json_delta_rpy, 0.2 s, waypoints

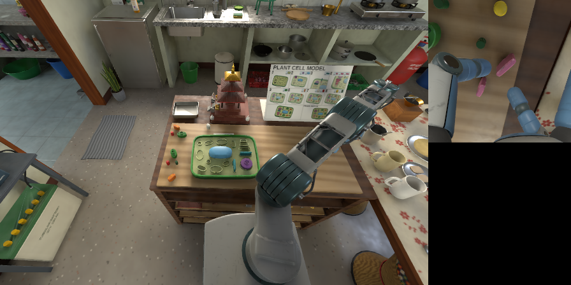R 546 -457 81, 0 0 -100, -63 -78 0, 37, tips 0 -28 158, 124 0 138, 0 28 158, -124 0 138. Base. Camera 14 163 741, 60 0 -80, 0 -100 0

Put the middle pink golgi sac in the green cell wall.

{"arm": {"position": {"x": 1.0, "y": -3.0, "z": -5.1}, "rotation": {"roll": 0.0, "pitch": 0.0, "yaw": 0.5}, "grip": 0.19, "thumb": {"thumb_x": 0.0, "thumb_y": 6.0, "thumb_z": 0.0}, "index": {"index_x": 0.0, "index_y": 0.0, "index_z": 0.2}, "middle": {"middle_x": 0.0, "middle_y": -6.0, "middle_z": 0.0}, "ring": {"ring_x": -0.1, "ring_y": 0.0, "ring_z": -0.1}}}
